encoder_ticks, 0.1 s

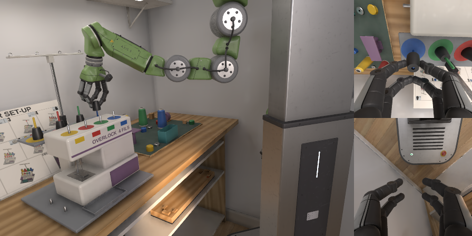R joints -28 -48 44 73 23 -81 -39, 229 -118 650, 0 0 -100, 0 100 0, 40, tips 18 -28 146, 18 28 147, -18 28 147, -18 -28 147. L joints 82 8 74 39 63 -138 -71, 197 721 1067, 20 21 -96, -70 72 1, 22, tips 18 19 146, 18 -19 146, -18 -6 141, -18 5 141. Torso joints 742. Base. Camera -758 586 1236, 94 -20 -27, -22 -97 -7
1729,1498,2548,2877,2311,1126,1606,40,18,-28,146,18,28,147,-18,28,147,-18,-28,147,2980,2144,2895,2494,2763,478,1240,22,18,19,146,18,-19,146,-18,-6,141,-18,5,141,742,0,0,2048

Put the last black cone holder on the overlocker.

1730,1498,2548,2877,2311,1127,1605,40,18,-28,146,18,28,147,-18,28,147,-18,-28,147,2981,2119,2861,2530,2732,520,1207,7,18,-3,137,18,11,132,-18,8,134,-18,-8,134,742,0,0,2048
